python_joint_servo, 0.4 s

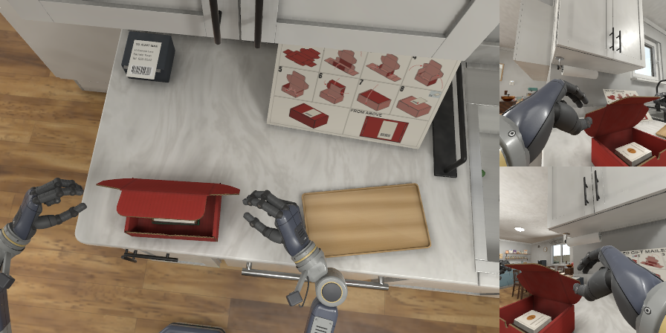R joints 55 32 -42 89 111 -52 -35, 565 -180 1098, 37 87 -31, 65 -1 76, 28, tips 15 25 125, 24 68 125, 7 69 125, -10 41 62, -22 40 55. L joints 65 28 -50 97 106 -48 -32, 545 195 1098, 45 -83 -33, -65 -6 -76, 28, tips 14 -25 125, 24 -68 126, 6 -68 125, -10 -41 62, -22 -40 57. Torso joints 580. Base. Camera 381 -195 1990, 30 3 -95, 11 -99 1
right.servo_j([0.954, 0.554, -0.737, 1.559, 1.929, -0.904, -0.617])
right.gripper.move(0.028)
right.move_thumb(0.015, 0.025, 0.125)
right.move_index(0.024, 0.068, 0.125)
right.move_middle(0.007, 0.069, 0.125)
right.move_ring(-0.010, 0.041, 0.062)
right.move_little(-0.022, 0.040, 0.055)
left.servo_j([1.138, 0.494, -0.867, 1.700, 1.855, -0.835, -0.553])
left.gripper.move(0.028)
left.move_thumb(0.014, -0.025, 0.125)
left.move_index(0.024, -0.068, 0.126)
left.move_middle(0.006, -0.068, 0.125)
left.move_ring(-0.010, -0.041, 0.062)
left.move_little(-0.022, -0.040, 0.057)
torso.move(0.580)
base.move(0.000, 0.000, 0.000)

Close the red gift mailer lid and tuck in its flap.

right.servo_j([0.988, 0.622, -0.842, 1.572, 1.652, -0.783, -0.171])
right.gripper.move(0.027)
right.move_thumb(0.015, 0.025, 0.124)
right.move_middle(0.007, 0.068, 0.125)
right.move_ring(-0.010, 0.041, 0.065)
right.move_little(-0.021, 0.040, 0.058)
left.servo_j([1.166, 0.582, -0.970, 1.705, 1.561, -0.727, -0.065])
left.move_thumb(0.014, -0.025, 0.124)
left.move_index(0.023, -0.068, 0.125)
left.move_middle(0.006, -0.068, 0.126)
left.move_ring(-0.010, -0.041, 0.065)
left.move_little(-0.022, -0.040, 0.058)
base.move(0.000, 0.000, -0.001)
